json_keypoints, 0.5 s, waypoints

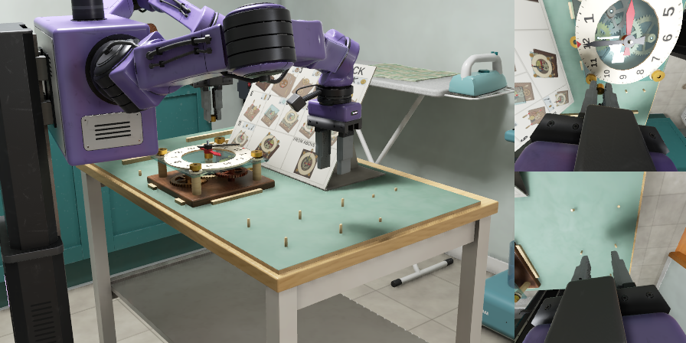R 438 -280 131, 0 0 -100, 32 -95 0, 40. L 343 138 158, 1 1 -100, -100 6 -1, 15. Base. Camera -174 -1340 501, 37 88 -30, 92 -40 -2
{"right": {"points": [438.9, -279.8, 251.0, 428.9, -251.5, 131.0, 448.0, -308.7, 131.1]}, "left": {"points": [342.6, 137.1, 277.9, 326.1, 138.9, 157.8, 360.8, 137.0, 158.0]}, "base": [0.0, 0.0, 0.000]}

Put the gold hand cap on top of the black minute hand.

{"right": {"points": [438.9, -279.8, 251.2, 428.9, -251.4, 131.2, 448.1, -308.6, 131.2]}, "left": {"points": [302.5, 59.5, 279.4, 292.5, 59.8, 159.4, 312.5, 58.7, 159.4]}}
